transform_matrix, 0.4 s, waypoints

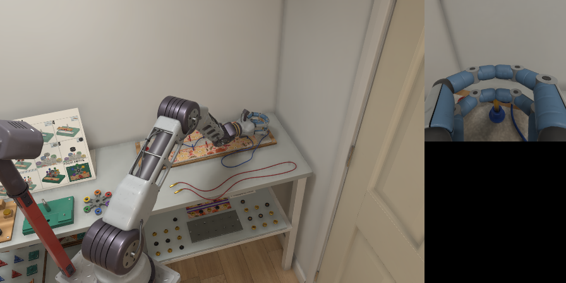R 1155 -65 85, 88 -45 -16, -46 -89 1, 0, tips 18 -5 132, 18 5 132, -18 6 131, -18 -6 132. Camera -12 -548 1082, 62 41 -66, 51 -86 -5
matrix: 0.142 -0.459 0.877 1.155 -0.065 -0.888 -0.455 -0.065 0.988 0.008 -0.156 0.085; gripper: 0.000; thumb: 0.018 -0.005 0.132; index: 0.018 0.005 0.132; middle: -0.018 0.006 0.131; ring: -0.018 -0.006 0.132

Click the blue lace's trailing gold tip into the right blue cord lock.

matrix: 0.151 -0.459 0.875 1.152 -0.065 -0.888 -0.455 -0.065 0.986 0.012 -0.164 0.071; thumb: 0.018 0.017 0.112; index: 0.018 -0.028 0.100; middle: -0.018 -0.026 0.101; ring: -0.018 0.026 0.100
